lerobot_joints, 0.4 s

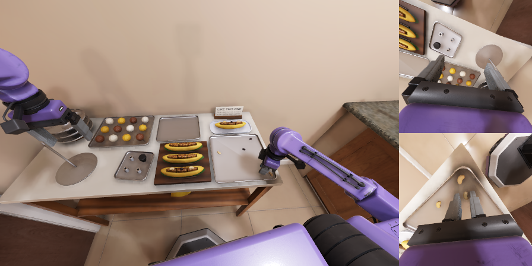R joints 150 110 25 134 -66 -120 24, 342 -363 28, 0 0 -100, -78 63 0, 23. L joints 168 16 0 98 7 -84 27, 480 320 265, 0 0 -100, 0 100 0, 94. Torso joints 677. Base. Camera 127 -17 591, 65 -15 -74, -22 -98 0
{"right_j1.pos": 150.0, "right_j2.pos": 110.1, "right_j3.pos": 24.9, "right_j4.pos": 133.9, "right_j5.pos": -65.8, "right_j6.pos": -120.4, "right_j7.pos": 23.7, "right_grip.pos": 25, "left_j1.pos": 168.4, "left_j2.pos": 16.5, "left_j3.pos": 0.5, "left_j4.pos": 98.3, "left_j5.pos": 6.9, "left_j6.pos": -83.7, "left_j7.pos": 27.1, "left_grip.pos": 100, "t1.pos": 676.6, "forward.pos": 0.0, "left.pos": 0.0, "turn_left.pos": 0.0}

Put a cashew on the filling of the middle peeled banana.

{"right_j1.pos": 150.1, "right_j2.pos": 110.6, "right_j3.pos": 23.1, "right_j4.pos": 133.4, "right_j5.pos": -68.3, "right_j6.pos": -118.7, "right_j7.pos": 22.8, "right_grip.pos": 25, "left_j1.pos": 168.4, "left_j2.pos": 16.5, "left_j3.pos": 0.5, "left_j4.pos": 98.3, "left_j5.pos": 6.9, "left_j6.pos": -83.7, "left_j7.pos": 27.1, "left_grip.pos": 100, "t1.pos": 676.7, "forward.pos": -0.1, "left.pos": 0.0, "turn_left.pos": 0.0}
